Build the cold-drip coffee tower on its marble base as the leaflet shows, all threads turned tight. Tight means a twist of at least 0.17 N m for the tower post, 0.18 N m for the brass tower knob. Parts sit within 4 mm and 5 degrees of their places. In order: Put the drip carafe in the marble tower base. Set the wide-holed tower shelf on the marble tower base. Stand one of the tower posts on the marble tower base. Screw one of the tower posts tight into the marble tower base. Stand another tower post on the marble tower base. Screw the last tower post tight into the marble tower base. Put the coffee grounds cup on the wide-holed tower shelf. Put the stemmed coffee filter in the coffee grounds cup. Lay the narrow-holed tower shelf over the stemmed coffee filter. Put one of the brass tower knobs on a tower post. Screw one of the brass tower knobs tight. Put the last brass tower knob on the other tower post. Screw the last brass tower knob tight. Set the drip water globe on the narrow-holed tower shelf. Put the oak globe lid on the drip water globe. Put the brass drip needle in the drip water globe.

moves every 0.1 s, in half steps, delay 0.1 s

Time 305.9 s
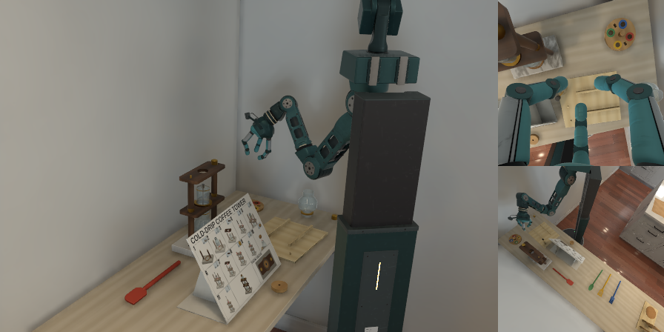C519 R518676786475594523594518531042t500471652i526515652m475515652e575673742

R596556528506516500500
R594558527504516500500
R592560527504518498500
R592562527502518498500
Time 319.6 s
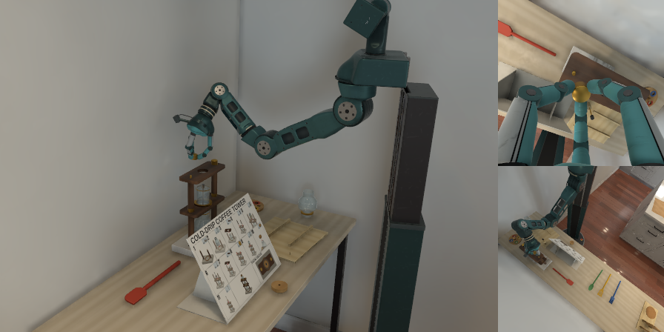C519 R456663741479598507548504588021t500482652i516509652m484509652e524644725

R499514503i487491493m510491494
Ri487491493m510491494
Ri487491493m510491494
Ri487491493m510491494
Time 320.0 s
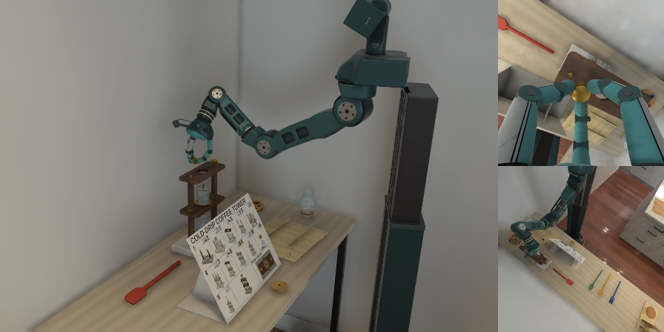C519 R456666742480598507547504588021t500482652i516509652m484509652e524645725

R500500500i487491493m510491494
Ri487491493m510491494
R498502496i487491493m510491494
R493512488i487491493m510491494
R485522480501500497500i488491493m510491494
R485530478i488491493m510490494
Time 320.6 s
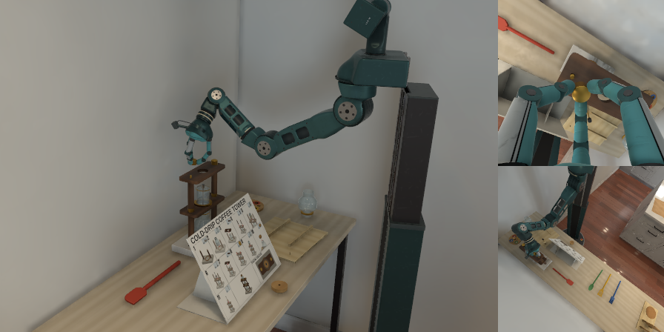C519 R454668740480598507547503588021t500482652i516509652m484509652e524645723

R489532483i487491493m510490494
R494530491i487491493m510490494
R499522498i488491493m510490494
R501512502i488491493m510490494
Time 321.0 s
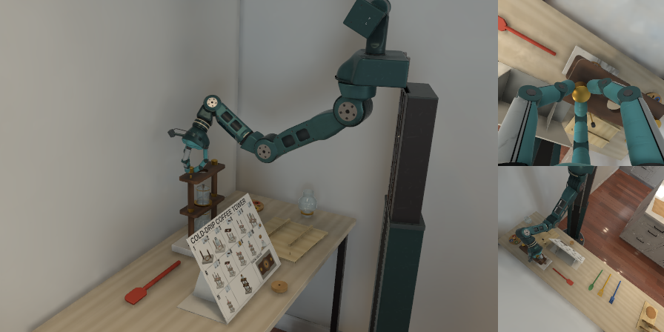C519 R453674737481598507547503588021t500482652i516509652m484509652e524647721

Ri488491493m510490494
R500500500i488491493m510490494
Ri488491493m510490494
Ri488491493m510490494
Ri488491493m510490494
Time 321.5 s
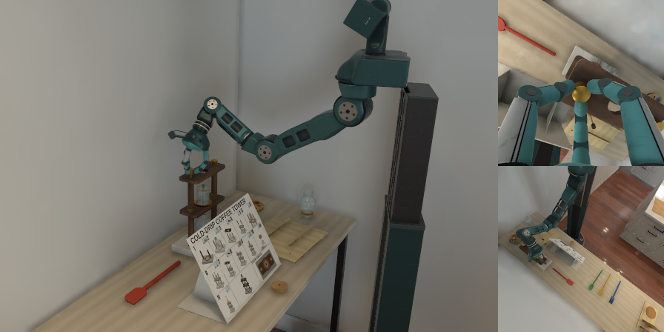C519 R453675737481598507547503588021t500482652i516509652m484509652e524648721

Ri488491493m510490494
R503506501i488491493m510490494
R503512501i488491493m510490494
R500516500i488491493m510490494
R500512500i488491493m510490494
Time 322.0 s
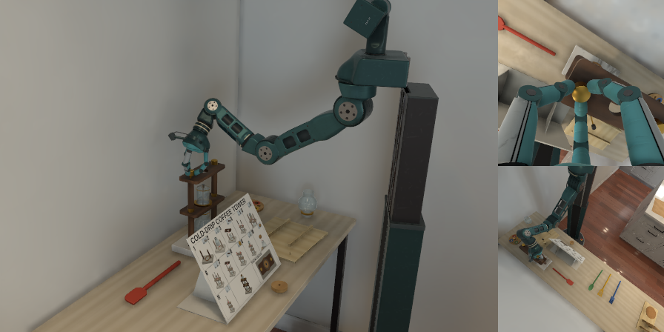C519 R453677738481598507547503588021t500482652i516509652m484509652e525649721

R500508500i488491493m510490494
R500502500i488491493m510490494
Ri488491493m510490494
Ri488491493m510490494
Ri488491493m510490494
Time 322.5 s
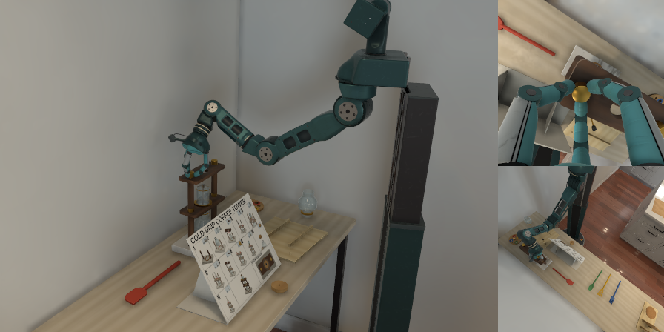C519 R453678738481598507547503588021t500482652i516509652m484509652e525649721

Ri488491493m510490494
R500500500500508500500t500519490i478485485m520485487
R500500500500522500500t500528482i467479473m531479475
R499500498500532500500t500529482i467479472m532478474
R499500498500536500500i467479473m532478474
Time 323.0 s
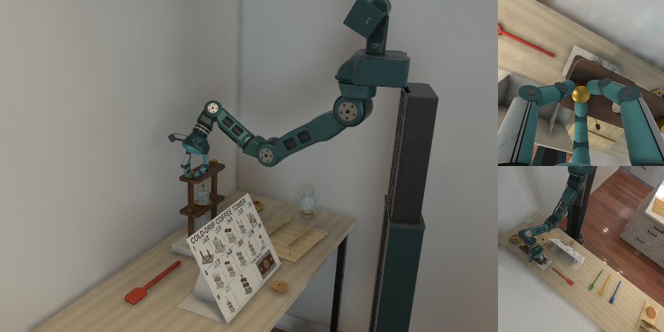C519 R453678738482598510558503582019t500482652i515509651m484509651e526651719

R499500498500538500500i467479473m532478474
R499500498500540500500t500527483i469480475m531479476
R499500498500530500500t500514493i484489490m516489490
Rt500500499i499500500m500500501
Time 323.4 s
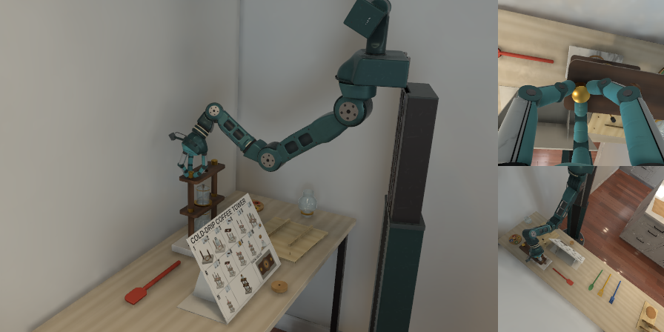C519 R453678738486598514577502564019t500482652i515509652m484509651e527654716

Rt500499500i501500500m499500500
R500500500t500499500i501500500m499501500
Rt500499500i501501499m499501499
Rt500497499i502501499m498501499
Rt500493500i506504500m494503500
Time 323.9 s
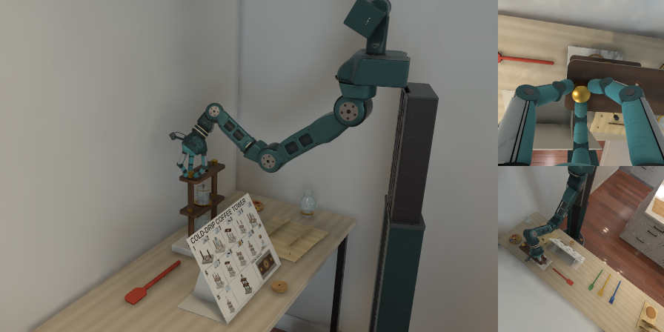C519 R453678738486598514577502563026t500479652i518510652m482511651e527654716

Rt500494501
Rm496502501
hold
R500502500496500495500
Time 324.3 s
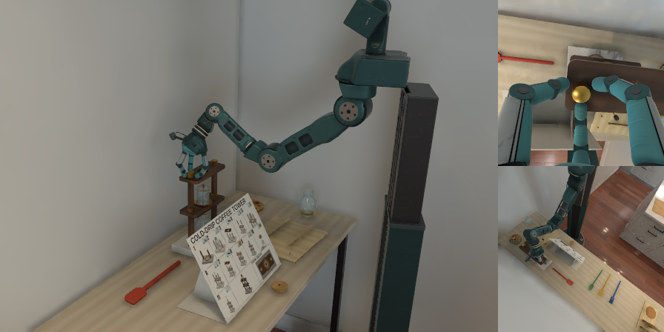C519 R453678738485598514577502564038t500473653i523513652m477513652e527654716

R499504503488500487500
R497506503482500482500
R495506504481500480500t500501500
R497504503485500484500i499500500m501500500
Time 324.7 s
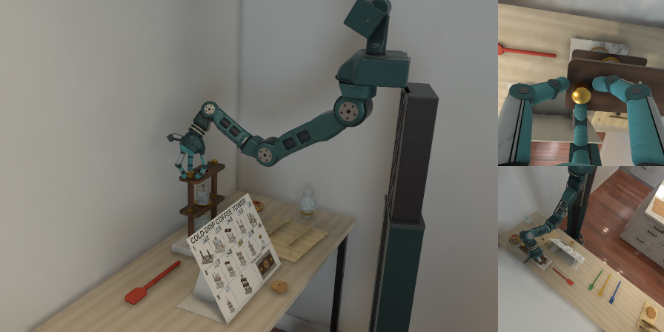C519 R452680738497600503577500563038t500473653i523514652m477514652e523647720

R501500502493500492500
R502500499497482499500
R502500499500458500500t500501500
R500498500500442500500
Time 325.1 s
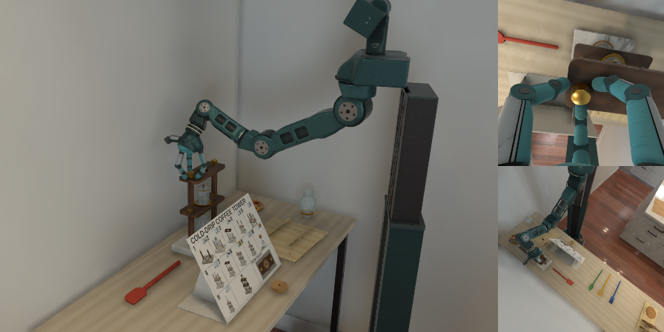C519 R453680738500600500568500573036t500474653i523513652m477513652e521642722

R498500501500436500500t500510497i489494496m511494496
R498500501500452500500t500503500i498499500m502499500
R500500500500478500500t500504500i498499501m503499501
R500498500500524500500t500499500i502501501m499501501
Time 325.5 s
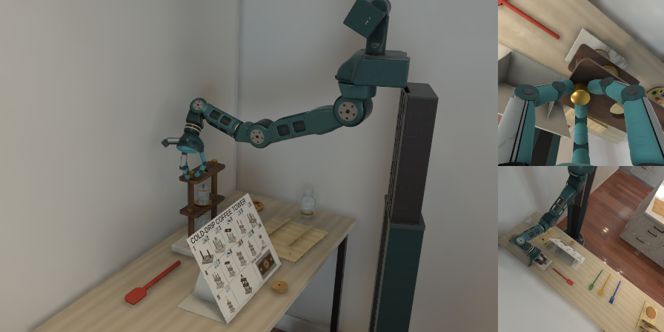C519 R452680738500600500541500591027t500479652i519511651m481511652e517634724

R502500499500572500500t500510495i488493494m512493494
R502500499500602500500t500519491i477487486m523487486
R502500499500610500500t500526486i471483479m530483478
R500500500500612500500t500527484i470483477m531482476
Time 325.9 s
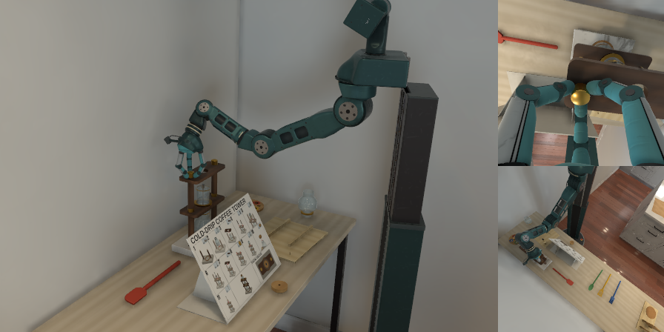C519 R453680738501600500586499551019t500482651i515508650m484509650e523646720

R502498499501614502500t500525486i472484479m530483478
R501498497501586502500t500512494i486492492m516491491
Rt500499500i501500500m500500501
R499498498502482499500t500499500m499500500
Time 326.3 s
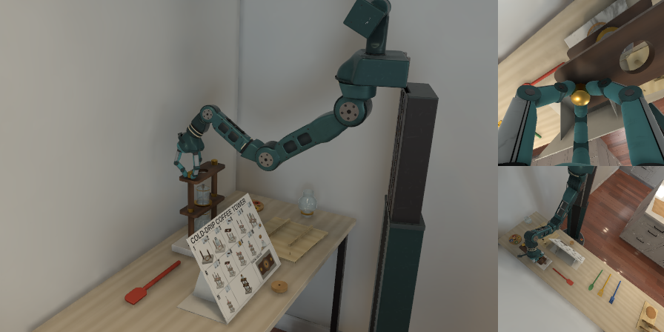C519 R453680738500600499600500495020t500482651i515509650m484509651e525652714

R500500500502430499500t500498500i501501500m499501500
R500500500499398498500t500499499i501501499m499501499
R500500500499386498500t500501499i499499499m501499499
R500498500498386501500
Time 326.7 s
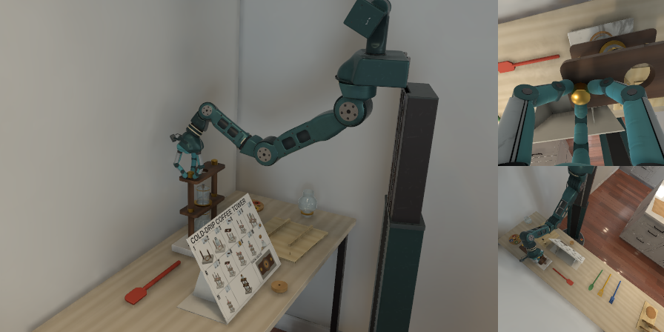C519 R453680738501600500584499554024t500479651i517510650m482510650e522646720

R498500501498388501500t500498501i502501502m499501501
R500498500498416501500t500507498i491495497m510494496
Rt500518491i479488487m522487486
R500500500501518502500t500526485i470482477m532482476
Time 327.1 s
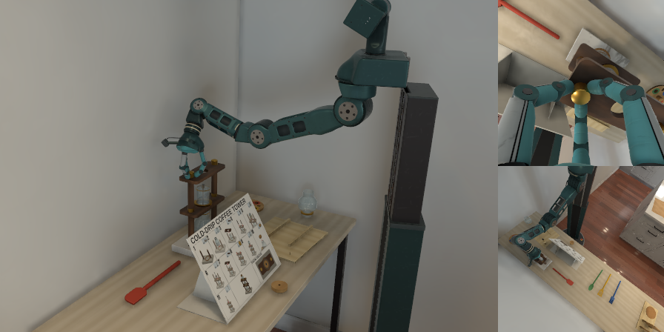C519 R453680738501600500541500591020t500482650i516509650m484509650e517634724

R498500501500570500500t500518490i477487484m524486484
R500498500500602500500t500515492i480489487m520488487
R500498500500612500500t500518491i477487485m524486484
R498498501503614501500t500521488i474485481m527485480
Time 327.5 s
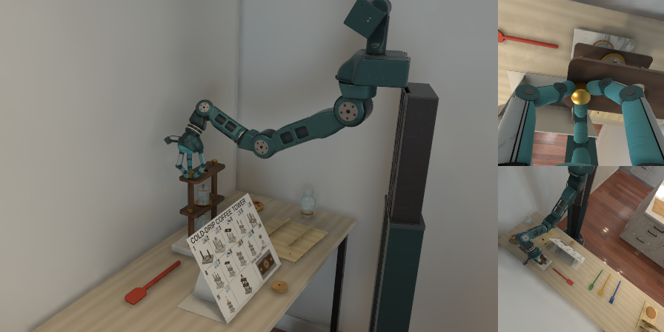C519 R453680738501600499586500551019t500482650i515509650m485509650e523646720

R500498500503614501500t500523486i471483478m530483477
R498498501501584502500
R498498501500542500500
Rt500520489i474485481m526485481
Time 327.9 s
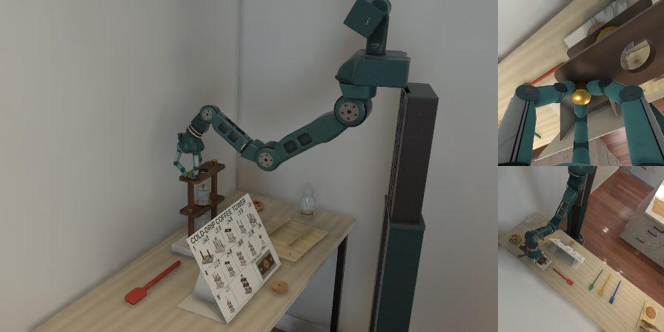C519 R453680737500600500600500495018t500483650i515509650m485509650e525652714

R499498503500500500500t500521488i472484479m528484479
Rt500522487i471483478m530483478
R500500500500500500500
hold
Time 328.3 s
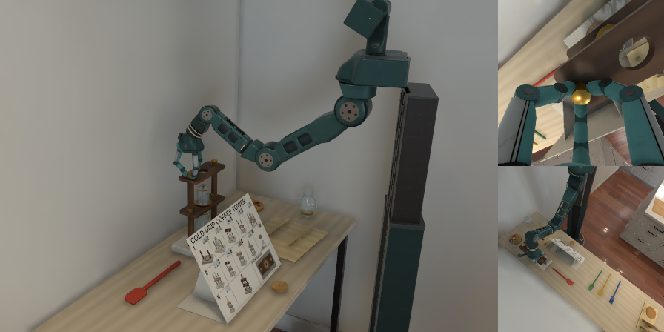C519 R453680737500600500600500494018t500483650i515509650m485509650e525652714

hold
hold
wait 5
Rt500515492i480488487m521489487
R499498503500490500500t500504499i495497498m505497498
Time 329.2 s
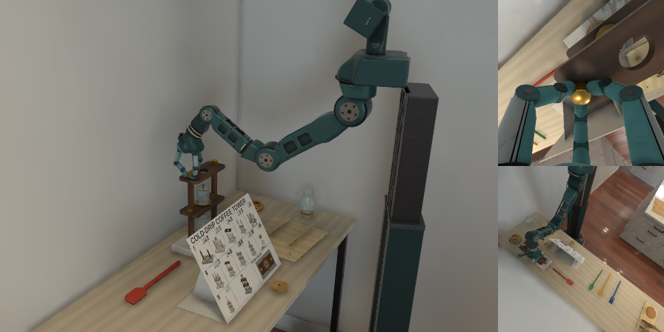C519 R453680737500600500600500494019t500482650i515509650m485509650e524652714

R499498503500452500500t500499500i501500500m499500500
R501498502500414500500t500499500
R501500502500392500500t500498499i501501499m499500499
R499500503500386500500t500502499i498499499m502499499
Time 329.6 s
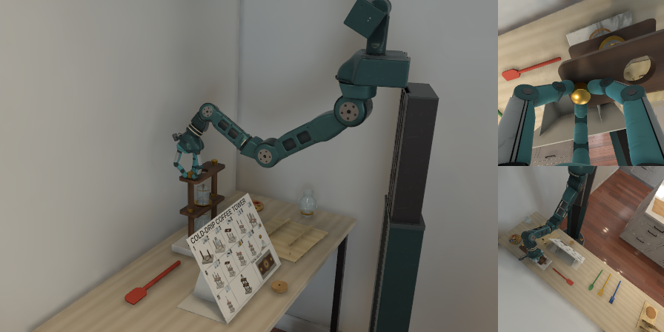C519 R453680738501600501590499543023t500479650i517510650m483510650e523648719

R498500501498386501500t500503499
R499498498498394501500t500501500i497498500m504498499
R502498499498434501500t500511495i486492492m517490491
R500500500500482500500t500521489i474485482m528484481
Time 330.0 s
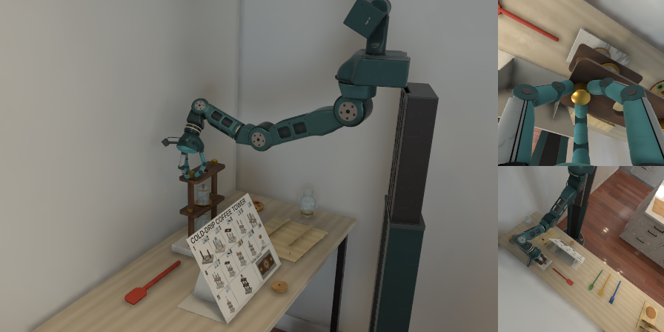C519 R453680738500600500543500590021t500481650i516509650m484509650e518635724

R498500501500540500500t500521489i472484480m528484480
R498498501500586500500t500515493i478487486m522487486
R499498503500610500500t500517490i475486482m525486482
R501500502500614500500t500520488i472484479m528484479
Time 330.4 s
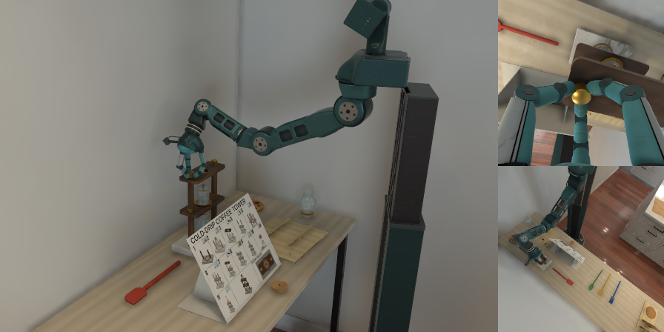C519 R453680738501600500580500561019t500482650i515509649m485509650e522644721

R501500502501612502500t500522487i470483477m530483477
R501498502501606502500t500516491i477487484m523487484
R501498502500568500500t500506498i491495496m508495496
R501498502502518499500t500499500i501500500m499500500
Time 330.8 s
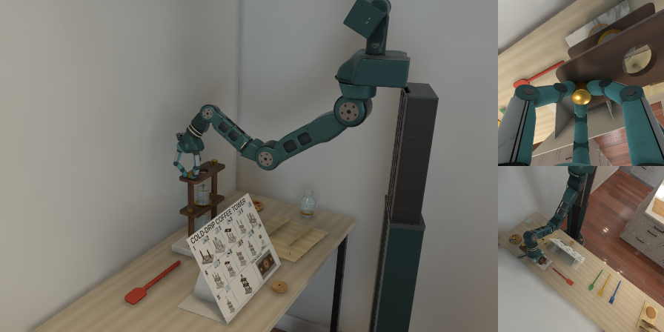C519 R453680737500600499600500497019t500482650i516509650m485509650e525652714

R501498502502458499500t500499500m499501500
R501500502500414500500t500498500i501501500m499501500
R501500502500392500500
R500500500500388500500t500497502i502501502m499501501
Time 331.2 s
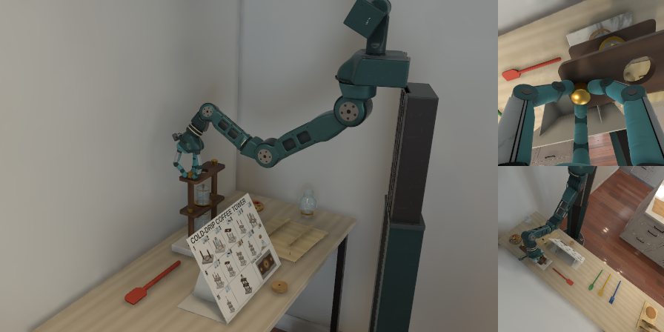C519 R453680738500600501590499543024t500479650i517510650m482510651e523648719

R499500498497386499500t500503500i495497499m506497498
R499500498497394499500t500511496i486492493m515491493
R499498498498432501500t500521489i474485483m526485483
R499498498499482503500t500525485i470483476m531482476
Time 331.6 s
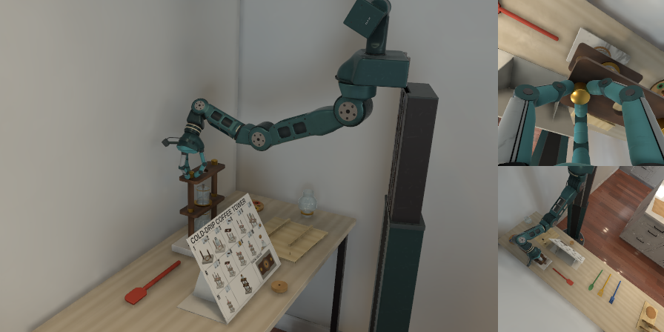C519 R453680738501600500543500590019t500481650i515509650m485509650e518634724

R497498499501540502500i471483477
R499498498502586499500m529483477
R499496498500610500500i472484478
R497498499501614502500
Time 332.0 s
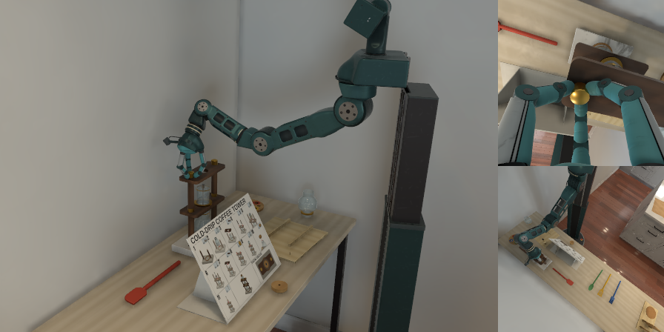C519 R453680738501600500579499561018t500481650i514508649m486508650e522644721

R497498499501614502500
R497496499501606502500t500519490i478487485m523487484
R496496500501568502500t500507497i492495496m508495496
R496496502503518501500t500499500i501500500m499500500
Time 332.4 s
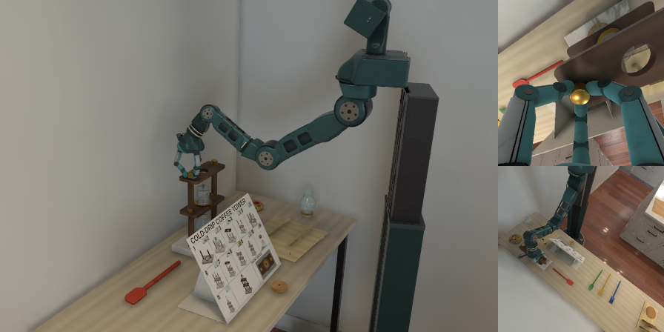C519 R453680738500600499600500497019t500481650i515508650m485509650e525652714

R498498501502458499500t500499500
R498498501502414499500t500498500i501500500m499500500
R498500501500392500500i500500499
R498500501498386501500t500502500i497498499m502499500
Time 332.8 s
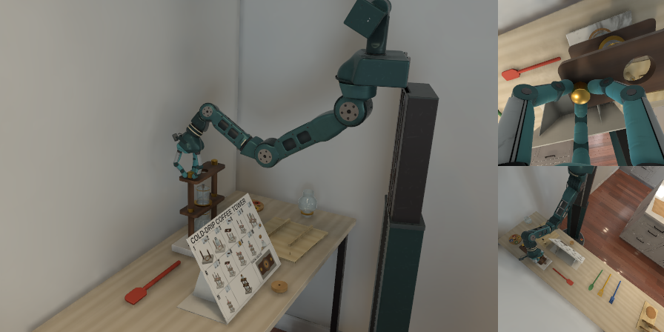C519 R453680738501600500590499543024t500479651i517510651m483510651e523648718

R498500501498386501500m503498499
R498498501498394501500t500500502i504502502m497502502
R500498500498432501500t500500501i499499500m503498499
R500500500500482500500t500510495i486492493m515491492
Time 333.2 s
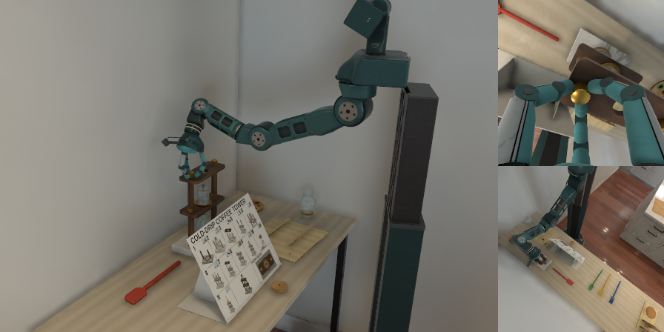C519 R453679738500600500542500591025t500479652i518510651m482510652e517634724

R500502500502542499500t500522488i472484482m529483481
R500500500502586499500t500523487i472484480m529483479
R502500499501608502500t500516492i480488487m523487486
R502498499501612502500
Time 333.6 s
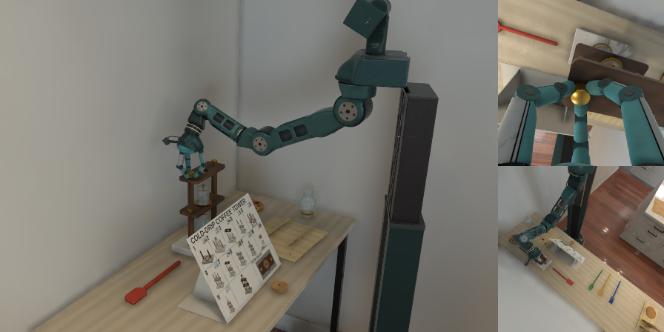C519 R453680738501600500579499561019t500482650i515509650m485509651e522644720

R502498499500614500500t500517491i478487486m525485484
R500500500500606500500t500520489i475486483m527484481
R499498498501568502500m528484480
R499498498501528502500t500519490m527484481
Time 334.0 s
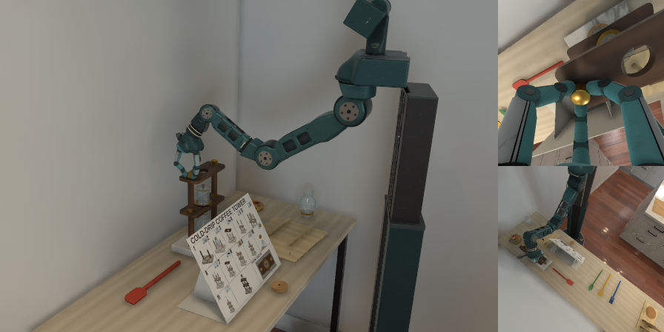C519 R453680738500600500600500497019t500482650i515509650m485509651e524652714

Rt500516492i478488486m524486484
Rt500514493i481490489m521487487
Rt500509496i488493494m514491492
R500498500500498500500t500503499i496498498m505497498
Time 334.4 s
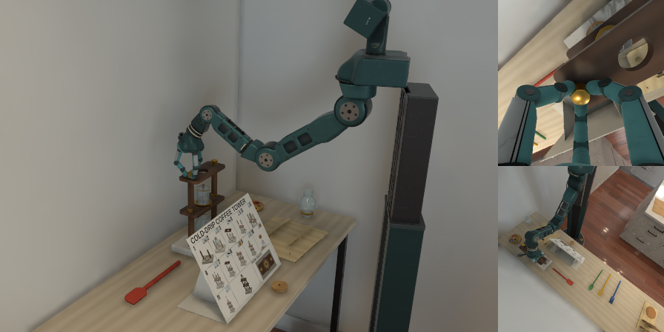C519 R453680738500600500600500494019t500482651i515509651m485509651e525652714

R500500500500490500500t500500499i500500499m499500500
R500500500500454500500t500499500i500500499
R500500500500414500500t500499500i501500500m499501500
R500500500500392500500t500498500i501501500m499501500
